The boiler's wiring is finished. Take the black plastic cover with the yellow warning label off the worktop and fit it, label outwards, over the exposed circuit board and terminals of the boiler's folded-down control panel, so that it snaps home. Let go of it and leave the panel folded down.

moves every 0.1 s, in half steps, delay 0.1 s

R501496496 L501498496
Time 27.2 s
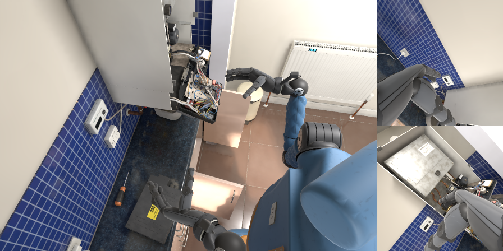C557 R542672407409504459459498591096t517487622i529606624m506607625r482607621e605737362 L486657310482501598588456516096t517513622i529394624m506393625r482393621e497702219

R503500497e506502500 L501502496
R503510497e522510498 L503510497e500514500
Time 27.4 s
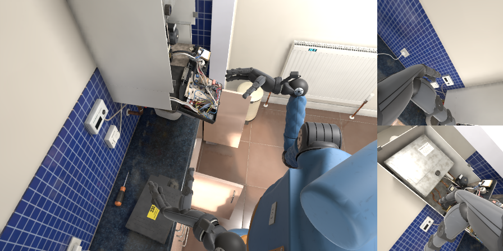C557 R542672407409504459459498591096t517487622i529606624m506607625r482607621e605737362 L486657310482501598588456516096t517513622i529394624m506393625r482393621e497702219

R503524497e530522499 L503522497e500526500
R503536497e531532497 L503534497e500538500
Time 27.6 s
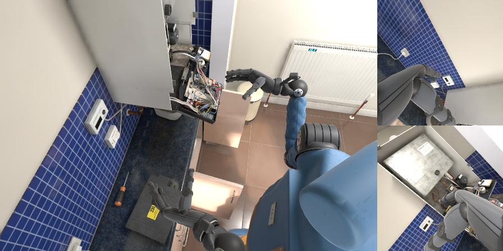C557 R542674407409504460459498591096t517487622i529606624m506607625r482607621e607738362 L486659310482501598588456516096t517513622i529394624m506393625r482393621e497703219

R501544496e529536492 L501546496e503546497
R501546496e525536491 L501548496e504548495
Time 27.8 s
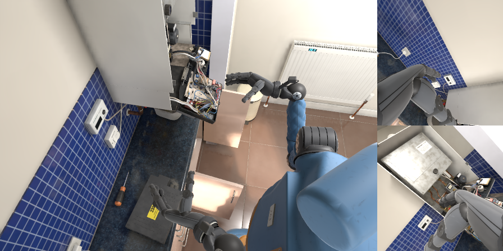C557 R542679407409504460459498591096t517487622i529606624m506607625r482607621e610741362 L486664310482501598588456516096t517513622i529394624m506393625r482393621e497707219

R501540496e519536497 L501542496e501542498
R501538496e516536498 L503540497e501542498
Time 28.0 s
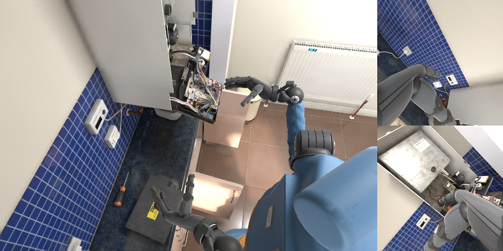C557 R542685407409504459459498591096t517487622i529606624m506607625r482607621e613746360 L486669310482501598588456516096t517513622i529394624m506393625r482393621e498713218

R501536496e514534501 L503536497e500540500
R503536497e513534501 L501534496e499538502
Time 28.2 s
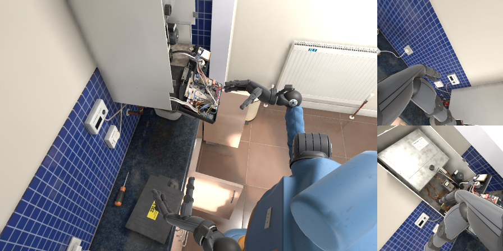C557 R542689407409504459459498591096t517487622i529606624m506607625r482607621e615750360 L486674310482501598588456516096t517513622i529394624m506393625r482393621e498717218

R503536497e513534501 L501536496e500538500
R501536496e513534501 L503536497e500540500
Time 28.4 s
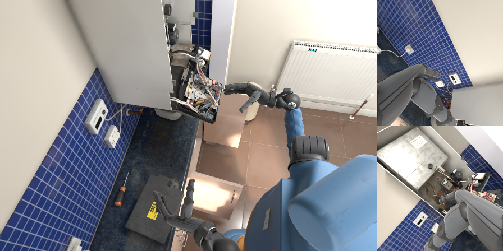C557 R542694407409504459459498591096t517487622i529606624m506607625r482607621e617754360 L486678310482501598588456516096t517513622i529394624m506393625r482393621e498722218

R501534496e512534503 L503536497e497538501
R503534497e514534503 L501536496e497538501
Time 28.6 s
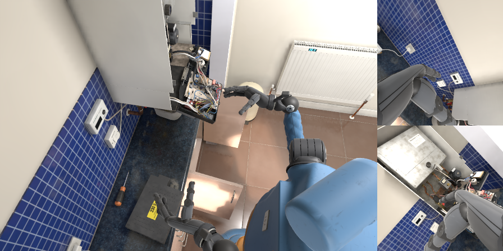C557 R542698407409504460459498591096t517487622i529606624m506607625r482607621e618757360 L486683310482501598588456516096t517513622i529394624m506393625r482393621e498726218

R503536497e514534501 L501538496e498540499
R501536496e515534500 L503536497e499540502
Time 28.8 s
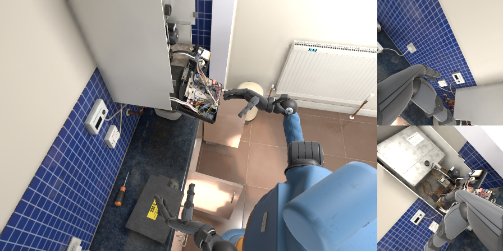C557 R542702407409504459459498591096t517487622i529606624m506607625r482607621e620761360 L486687310482501598588456516096t517513622i529394624m506393625r482393621e497731219

R501534496e516532502 L503532497e497538503
R503524497e517528511 L501524496e493530508
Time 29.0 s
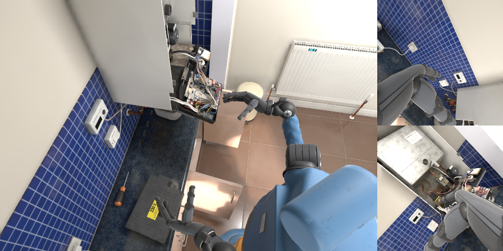C557 R542707407409504459459498591096t517487622i529606624m506607625r482607621e621765360 L486691310482501598588456516096t517513622i529394624m506393625r482393621e497735219

R503512497e517514511 L501512496e493518506
Re513502505
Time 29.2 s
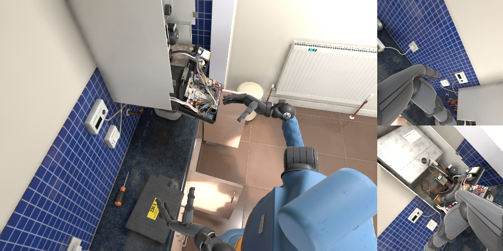C557 R542709407409504459459498591096t517487622i529606624m506607625r482607621e623768361 L486694310482501598588456516096t517513622i529394624m506393625r482393621e497739219

hold
hold
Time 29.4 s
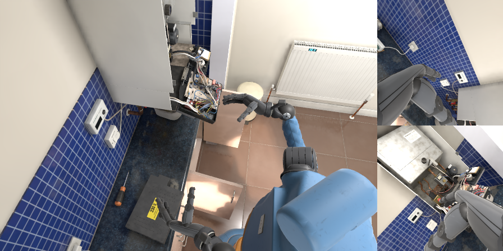C557 R542709407409504460459498591096t517487622i529606624m506607625r482607621e625769362 L486694310482501598588456516096t517513622i529394624m506393625r482393621e496739220

hold
hold
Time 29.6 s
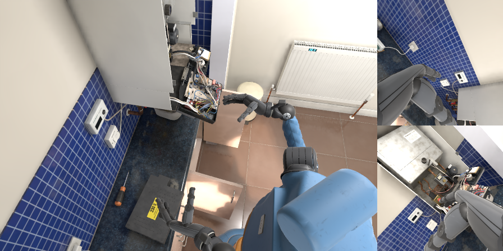C557 R542709407409504459459498591096t517487622i529606624m506607625r482607621e625768362 L486694310482501598588456516096t517513622i529394624m506393625r482393621e496739220

Rt500499500i500502500
Rt500493497i501508496m500505498r500502499 L503498497
Rt500485492i501512493m500513492r499509495
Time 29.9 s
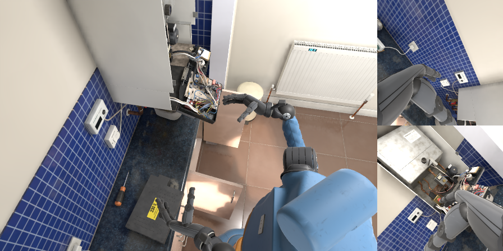C557 R542709407409504460459498591096t517486622i529607623m506607625r482607621e625769362 L486694310482501598588456516096t517513622i529394624m506393625r482393621e496739220

Rt500480487i502519487m500516489r499513492
Rt500484489i502519486m500515489r498520486
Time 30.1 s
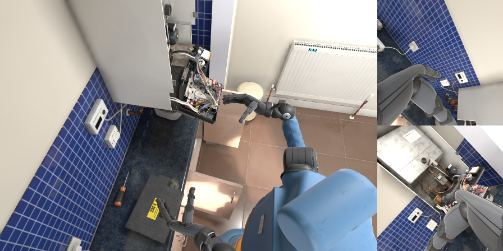C557 R542709407409504460459498591096t517476617i530613620m506616620r481612618e625769362 L486694310482501598588456516096t517513622i529394624m506393625r482393621e496739220

Rt500490492m500511491r498514489
Ri501506494m500508494r499509492
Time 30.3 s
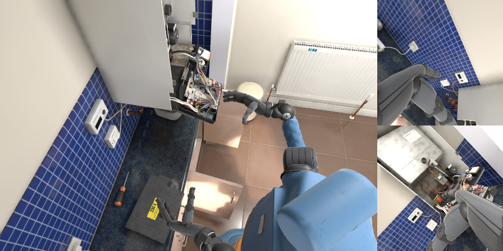C557 R542709407409504460459498591096t517466609i531626611m506625613r480625610e625769362 L486694310482501598588456516096t517513622i529394624m506393625r482393621e496739220

Ri500502497m500504496r500504496
Rm500502498
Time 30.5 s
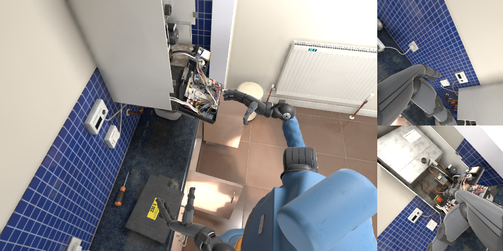C557 R542709407409504460459498591096t517464607i532629608m506630609r480629605e625769362 L486694310482501598588456516096t517513622i529394624m506393625r482393621e496739220

R498498495502498501500t500501500i500498502m500499501r500498502
R493498491506494500500t500506504i500494504m500497502
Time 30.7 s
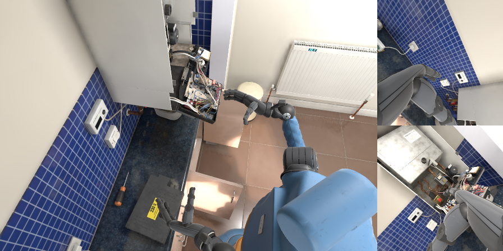C557 R542709407409504459459498591096t517464607i532629607m506631608r480631604e625769362 L486694310482501598588456516096t517513622i529394624m506393625r482393621e496739220

R486500486511490500500t500502501i500499500m500499500
R480502481514488501500t500509506i500495503m500496502
